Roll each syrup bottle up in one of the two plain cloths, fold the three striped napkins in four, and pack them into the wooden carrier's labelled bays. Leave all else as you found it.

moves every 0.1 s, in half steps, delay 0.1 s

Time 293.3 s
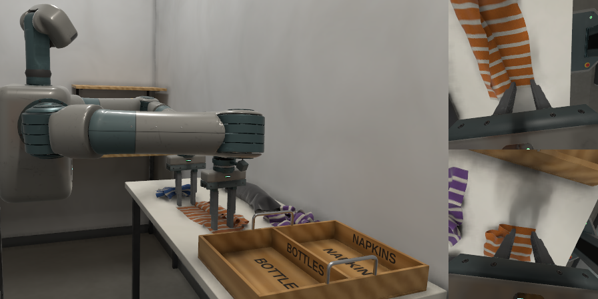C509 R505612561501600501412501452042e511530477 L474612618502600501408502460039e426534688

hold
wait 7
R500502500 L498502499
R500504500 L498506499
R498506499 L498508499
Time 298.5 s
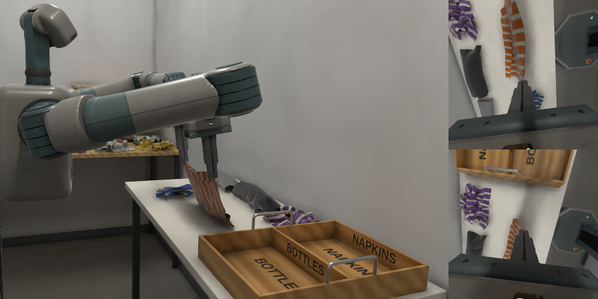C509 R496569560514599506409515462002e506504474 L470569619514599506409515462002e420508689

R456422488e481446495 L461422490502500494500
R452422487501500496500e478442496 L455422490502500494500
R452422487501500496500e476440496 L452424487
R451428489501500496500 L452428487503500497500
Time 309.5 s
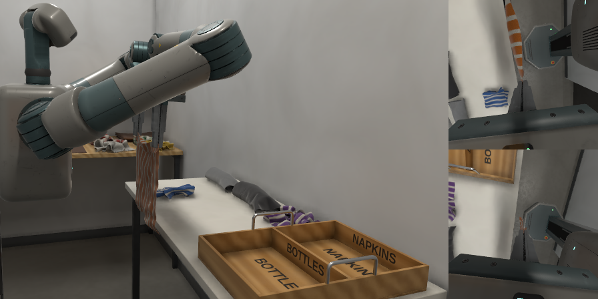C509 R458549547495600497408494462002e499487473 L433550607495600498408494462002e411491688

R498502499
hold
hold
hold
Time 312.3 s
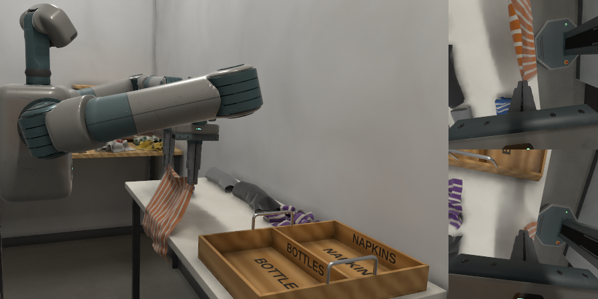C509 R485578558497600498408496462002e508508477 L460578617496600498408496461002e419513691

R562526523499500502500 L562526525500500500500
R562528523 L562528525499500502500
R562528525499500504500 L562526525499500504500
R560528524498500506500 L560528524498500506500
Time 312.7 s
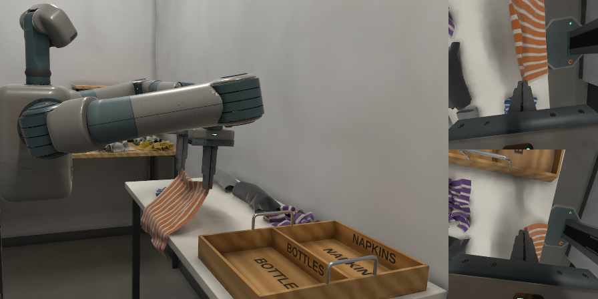C509 R496582562495600498408494462002e509513480 L471582622494600497408494462002e422518690

R560526524498500506500 L560526524498500506500e523514485
R560526524497500505500 L558526524498500506500
R560524522497500505500e506514533 L558524524498500506500
R558522524497500505500 L558522524498500506500
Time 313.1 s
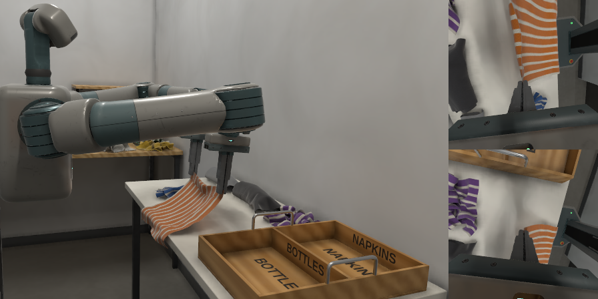C509 R506587567490599496408490462002e510517485 L481587626490599496408489462002e426520687

R560522524498500506500 L560522524497500505500
R562520525498500506500 L562522525497500505500
R564520525498500506500 L563522527498500506500
R566520526498500506500 L565520528498500506500
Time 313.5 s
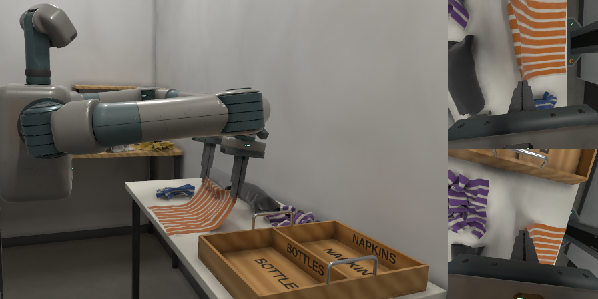C509 R516590570487599495409485462002e511519489 L491590630486599494409485462002e430523684

R566520526497500503500 L564520525499500504500
R564520525497500503500 L562518525499500504500
R556518523497500503500 L556516523499500504500e537506460
R551516520499500504500 L551514520499500504500
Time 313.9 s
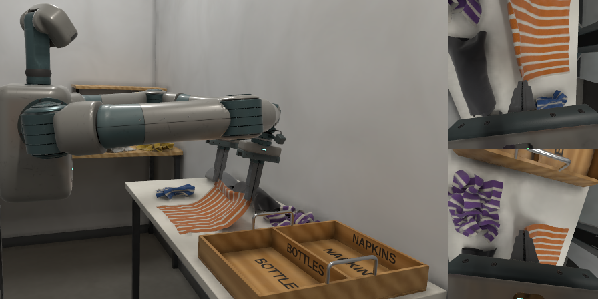C509 R528593576482598493409481462002e511523501 L503593635482598493409481462002e438526677

R542510515 L541512517
R530508510499500502500 L530508512499500502500
R516506508 L516506508
hold
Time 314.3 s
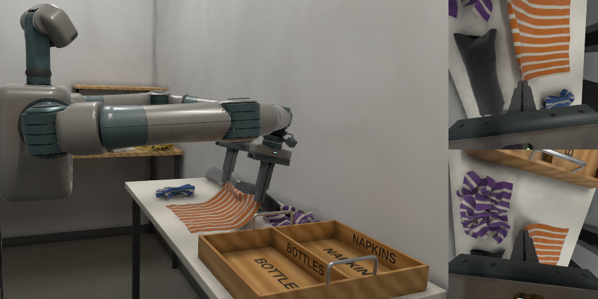C509 R534595578481598492410479462002e511525506 L509595638481598492410479462002e442527672

L502502501
hold
hold
L498500499
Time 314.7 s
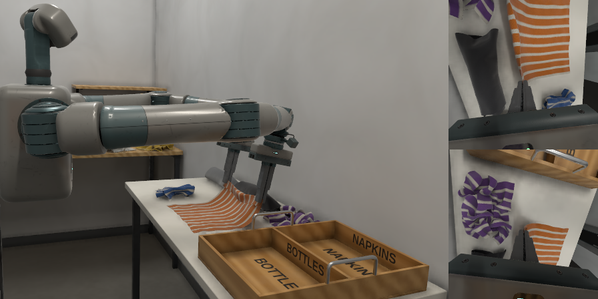C509 R534595578481598492410479462002e511525507 L509595638481598492410479462002e442527672

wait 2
R489496495 L488496497
R479492492 L479492492
R468488489 L466488489
R460486487 L457488484
R454488486 L451490483
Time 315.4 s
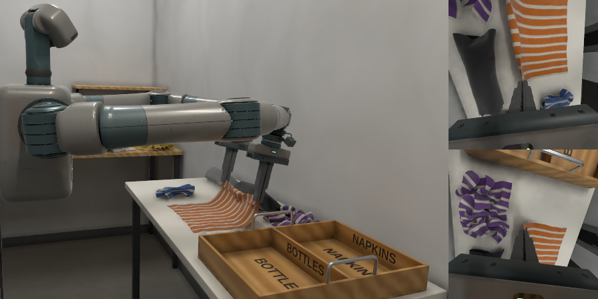C509 R531594577481598492410480462002e511524503 L506594637481598492410480462002e439526675

R450490485 L449492482
R450496485 L449496482
R451500483e501490473 L451500483500500500500e475496524
R449506482500502500500 L449506480e477498523
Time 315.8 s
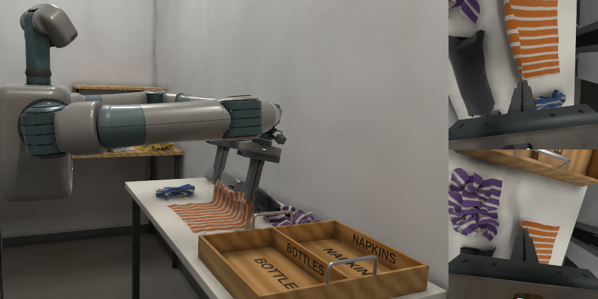C509 R524592575481598492410480462002e511523499 L499592634481598492410480462002e436526679

R447510482501502498500 L449510482501500498500e475496524
R447516482 L447514482501500498500
R447518480501500498500 L447516482501500498500
R447518482501500498500 L447518480501500498500
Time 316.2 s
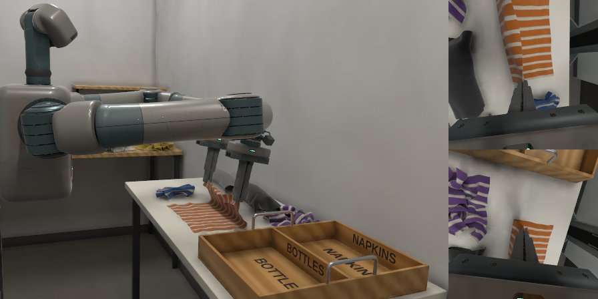C509 R515594572483598493409481463002e511522492 L489594631483598493409481462002e430526684

R447518482501500496500 L447518482501500496500
R445520479501500496500 L447520482501500496500
R444522479503500497500 L444520479501500496500
R444524479503500497500 L444524479501500496500
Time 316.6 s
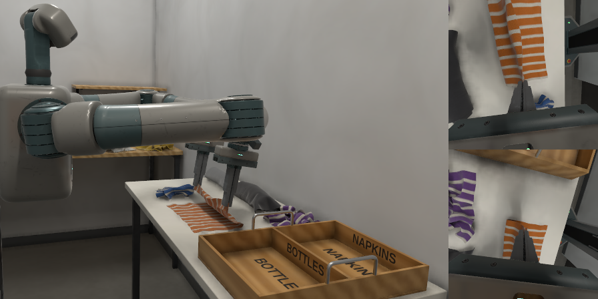C509 R506597568485599493409484463002e511523488 L480597628485599494409484462002e426527688

R445524479503500497500 L444526479501500496500
R449526482502500494500 L449528480501500496500
R457528484502500494500 L457528484502500494500
R468532489502500492500 L470530488502500492500
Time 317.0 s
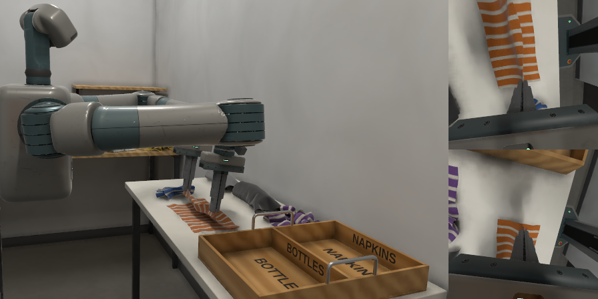C509 R498601565488599495408487462002e511524485 L473601625487599495409486462002e423529690

R481534493504500493500 L481534493504500491500e492506506
R488540497504500491500e500512494 L488540497505500489500e496512507
R496542499506500487500 L496542499506500487500
R500540500506500485500 L498540499506500487500
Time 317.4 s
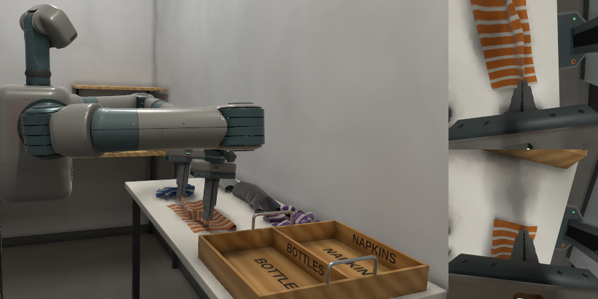C509 R494607564493600497408492462002e511527483 L469607623493600498408493462002e421532692

R500534500506500487500 L500536500505500489500
R501522498 L500524500
L500510500502500494500
R498506499501500498500
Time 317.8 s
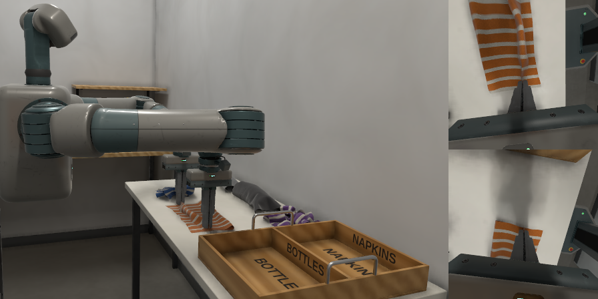C509 R494612564499600499407499462002e511529483 L469612623499600500408499461002e421534692

hold
R498502499 L499502498500500500500
hold
hold
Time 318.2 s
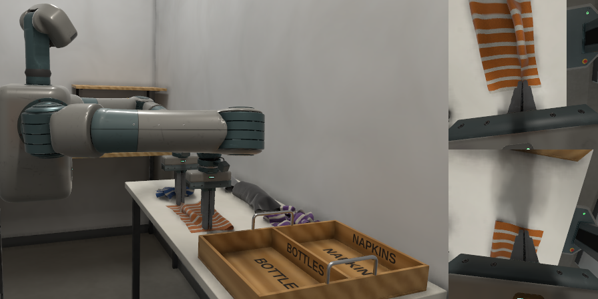C509 R494613564500600500407500462002e511529483 L469613623500600500408500461002e421534692

R498504499501498498500 L498504499
R496506499501498498512 L496506499500500500512
R491506496 L490504497
R487504494500500500518 L487502494500500500518
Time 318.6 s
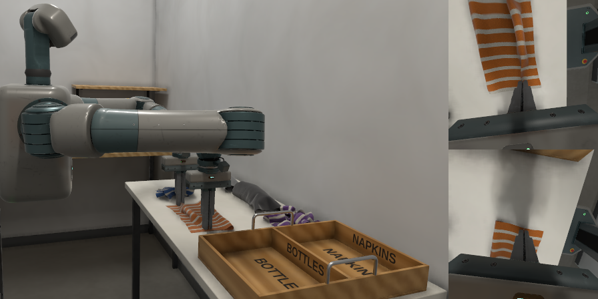C509 R494613564500600500408500461004e511529483 L469613623500600500408500461005e421534692

R485504494 L485502494
R485504494500500500508 L487502494500500500508
R487504494 L487502494
R487504494500500500508 L487502494500500500508
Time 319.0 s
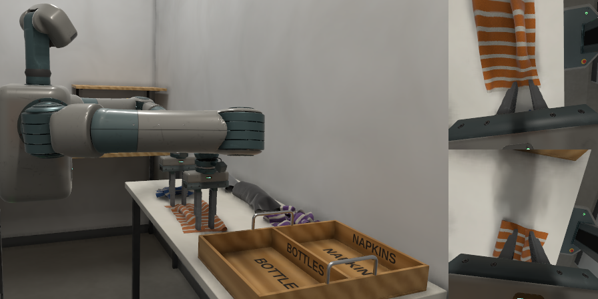C509 R492613563501600500408500461030e511529483 L467613622500600500408500461031e420535692

R487504494 L487502494
R487504494500500500504 L489502495500500500504
R489504495 L491502496
L492502498
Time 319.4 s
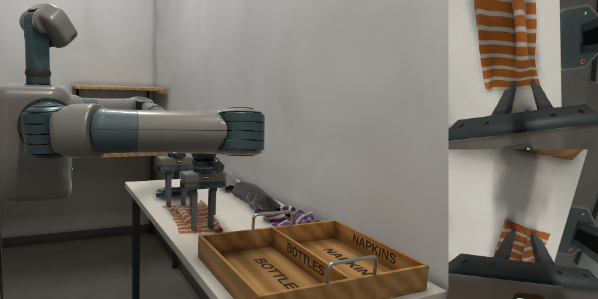C509 R490613562501600500408500461042e511529482 L465613621500600500408500461042e420535692

R495504497
hold
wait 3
R499504498499500502500
R499504498499500504500
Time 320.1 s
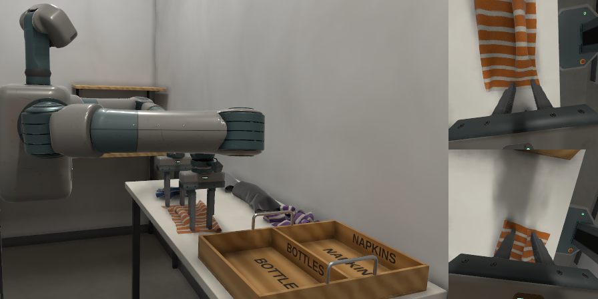C509 R489613562501600500408500461042e511529482 L464613621500600500408500462042e420535693

R499506498499500504500
R498504499499500504500
R498504499
R498506499499500502504
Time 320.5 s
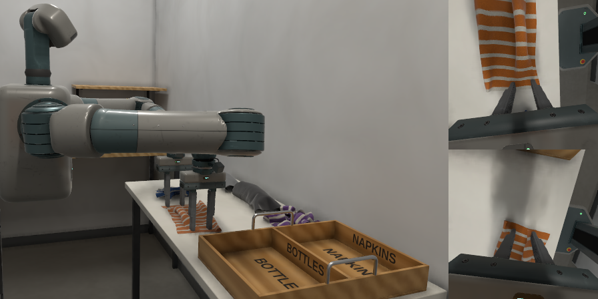C509 R489613562498600499408498461042e511530482 L464613621500600500408500462042e420535693

R500504500
R502504501500500500504
R504506501
R506506502501500498504
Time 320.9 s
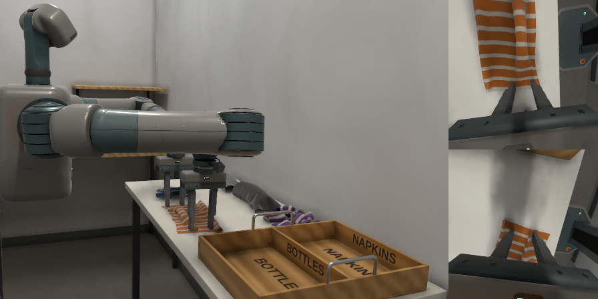C509 R490613562498600499408498461050e511530482 L464613621500600500408500462042e420535693

hold
R504504501501500498505
R504504501
R506504502501500498505
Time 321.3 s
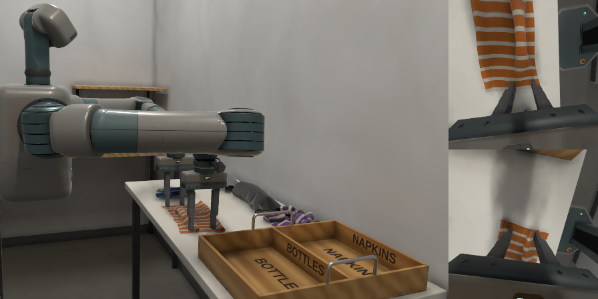C509 R491613562499600499408499461058e511530482 L464613621500600500408500462042e420535693

R506504502
R506504502502500499505
R506504502
R508506502500500500505
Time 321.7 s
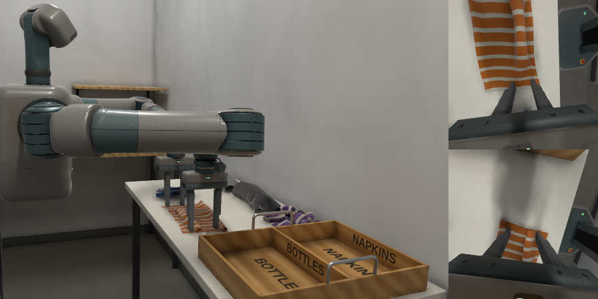C509 R492613563500600500408500461068e511530482 L464613621500600500408500462042e420535693

R508504502500500500500
R508504502500500500505
R506504502
R506504502500500500505
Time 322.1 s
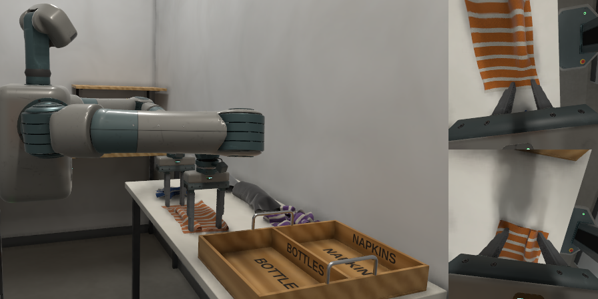C509 R493613563500600500408500461078e511530482 L464613621500600500408500462042e420535693

R505506503
R505504503
hold
hold
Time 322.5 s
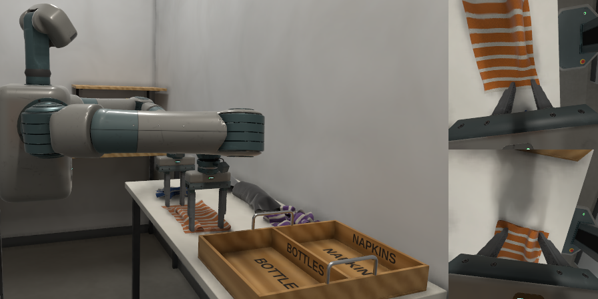C509 R494613564500600500408500461083e511530483 L464613621500600500408500462042e420535693

hold
R502504501500500500504
hold
R504504501500500500505
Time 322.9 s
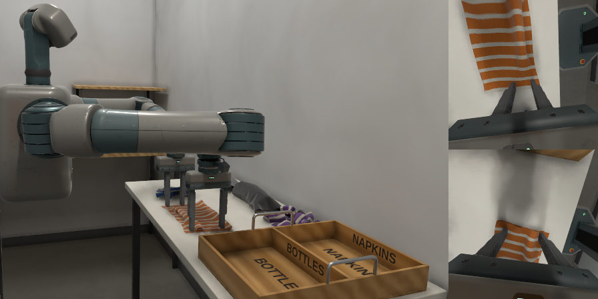C509 R494613564500600500408500461086e511530483 L464613621500600500408500462042e420535693

R504504501
R506504502500500500504
hold
R504504501
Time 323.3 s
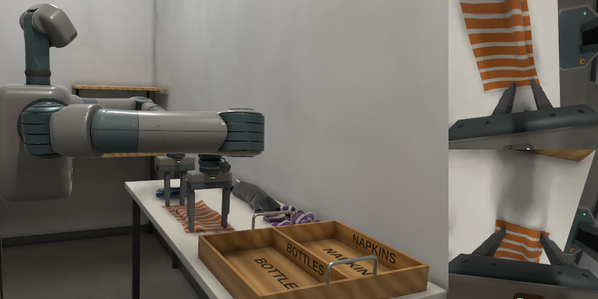C509 R495613564500600499408500462095e511530483 L464613621500600500408500462042e420535693

hold
R502504501
hold
hold
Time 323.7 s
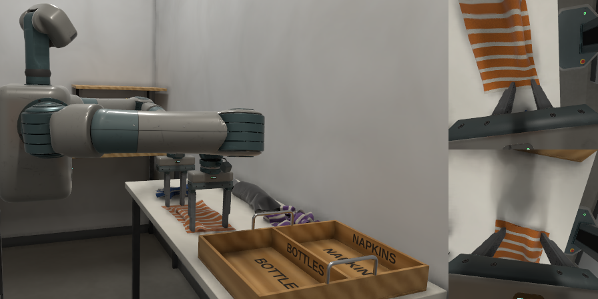C509 R496613564500600499408500461095e511530483 L464613621500600500408500462042e420535693

hold
R498484499502500501500 L501484498500498500503
R498466499502500499497 L501468498500496500506
R501450498 L501458496500494500500
R501448496500500500497 L501460496500490500504
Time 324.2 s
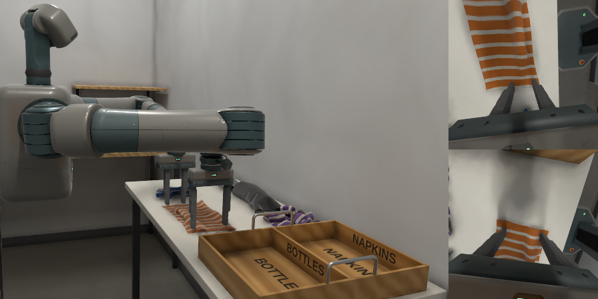C509 R496609564500600501408500461092e511528482 L464609621500600500408500460048e420532693

R506454491500500500500 L503466495500484500500
R511460489500500500496 L506472491500478500505
R519464484 L508476486500472500500
R524466481500500500496 L509480482500466500505e519482484
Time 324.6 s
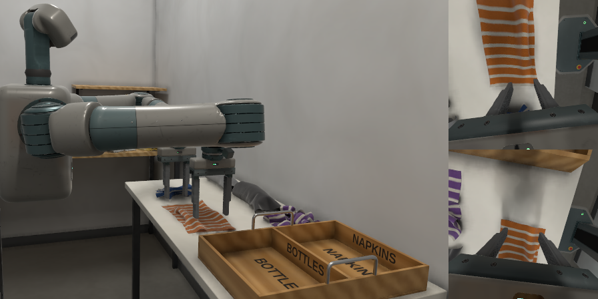C509 R498601563500600501408500461085e511524479 L465604620500600500414500449057e421529692

R529468477 L512482478500462500500e521482483
R532470473500500500497 L514484477500458500504e524484479
R536472472 L515486475500456500500
R539472471500500500496 L515486473500454500505
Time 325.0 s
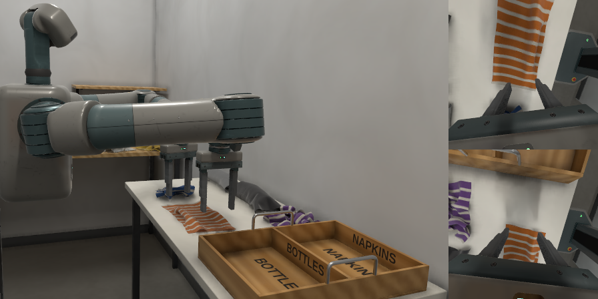C509 R502596559500600501408500461078e510521476 L468601617500600500426500433066e424527690

R541474469 L518488472500452500500
R541476469500500500496 L518492472500452500504
R543478472 L518494472500454500500
R542480474500500500496 L518496472500456500505
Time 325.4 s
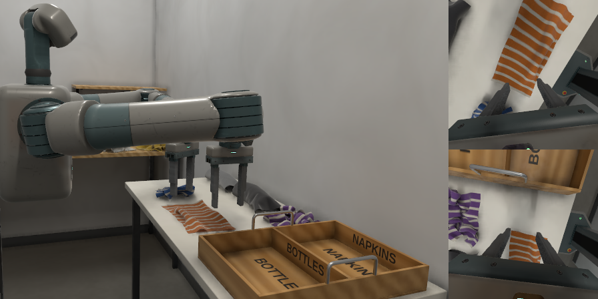C509 R510592554500600501408500461070e508520470 L471599612500600500448500415075e428526686

R542480476e493484486 L518498470500456500500
R541482478499500498496e494486484 L518502470500456500504
R543482478 L519504466501454498500
R545484479501500498495 L522504464501454498505
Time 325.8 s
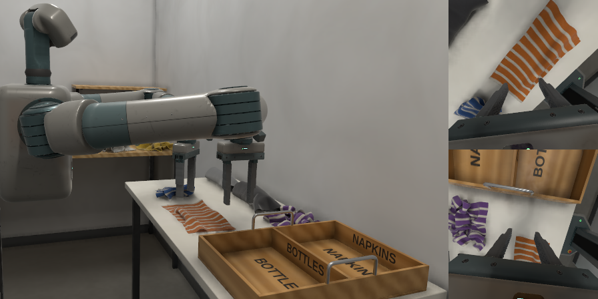C509 R518588550500600500408500461062e507518466 L475599606499600500475500403084e434525680

R549482480500500500500 L523504461501454498500
R551484478500500500496 L525506461500454500505e533496463
R551486480 L522506462498456499500
R551488480500500500496 L522508464498458499505
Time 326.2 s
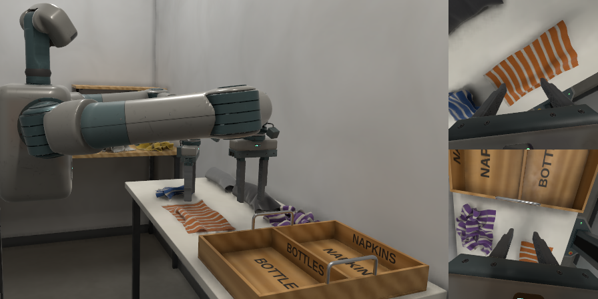C509 R527585547500600501408500461053e507517464 L479599600500600500502500400094e440525674

R548490482 L519510468500462500500
R548492484501500498496 L518512472500466500503
R545496485 L514516477501472498500
R545498487499500498497 L511524482501478498500
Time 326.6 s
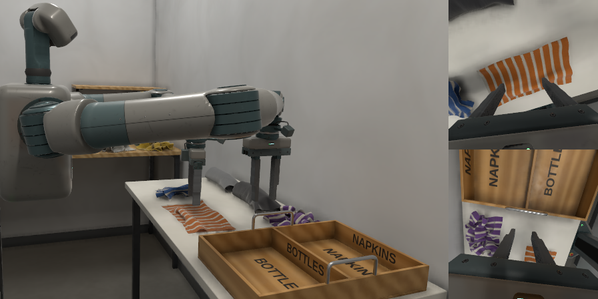C509 R536584544500600501408500461045e506517464 L483601595499600500523500403102e444526669

R540500488 L507532487501484498500
R536500491 L504534491500488500500
R522500494500500500500 L502526494
R511500497 L501514498498496499503
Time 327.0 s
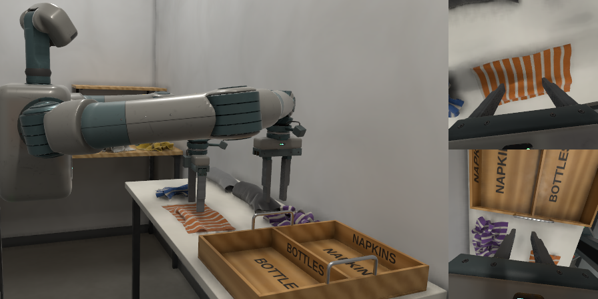C509 R542583542500600500408500461042e507518465 L484606593499600500531501405102e445529667

hold
hold
hold
hold
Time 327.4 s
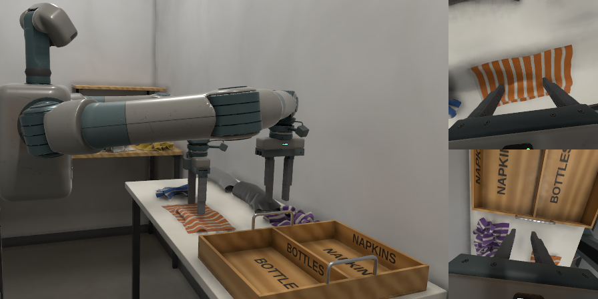C509 R543583542500600501408500461042e507518465 L484607593500600500532500405105e445529668

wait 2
L498506501500500500491
L499510502502500501483
L501514502
L501516502502498499495
L501518502
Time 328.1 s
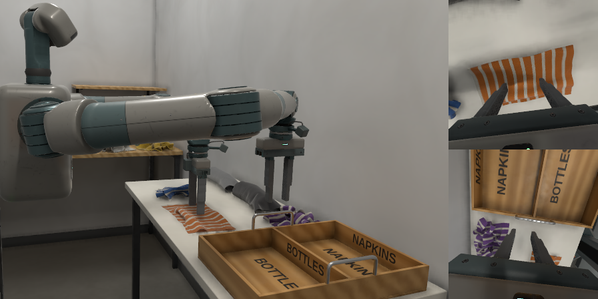C509 R543583542500600501408500461042e507518465 L484608593500600500532500405088e445530668

L499518502
L499518502
L498518501
L498516499
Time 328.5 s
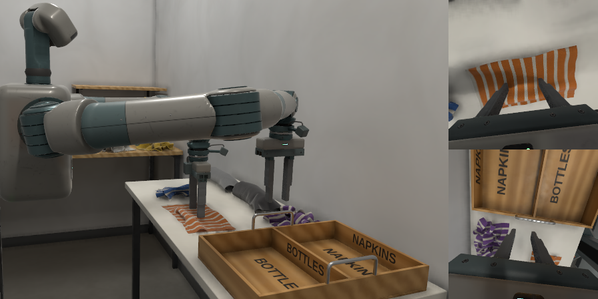C509 R543583542500600501408500461042e507518465 L485611594500600501533501405083e446532667

L498512499
hold
hold
hold
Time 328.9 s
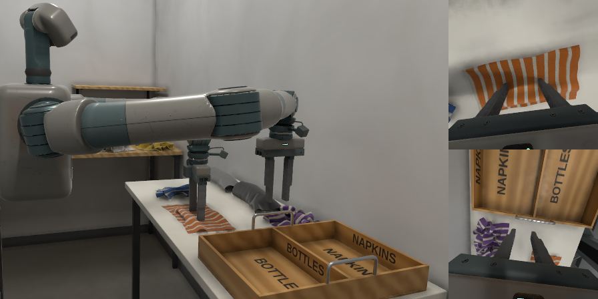C509 R543583542500600501408500461042e507518465 L485613594500600501533501405083e446533667

L498502501
L498504501
L498508501
L498510499
L498512499500500500497
L498510499
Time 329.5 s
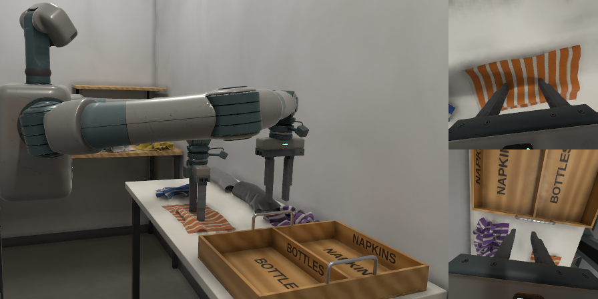C509 R542583542500600501408500461042e507518465 L485613594500600500533500405082e445534668

L498508501
hold
L498508501500500500497
L498508501500500500497
hold
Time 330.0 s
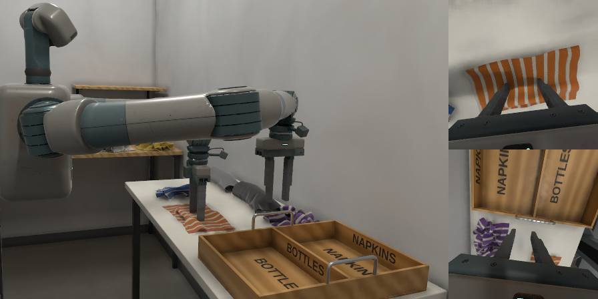C509 R543584542500600501408500461042e507518465 L485613594500600500533500405078e445534668

hold
hold
hold
hold
hold
hold
hold
hold
hold
hold
L498506501
hold
L498508501
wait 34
L498508501502500501494
hold
hold
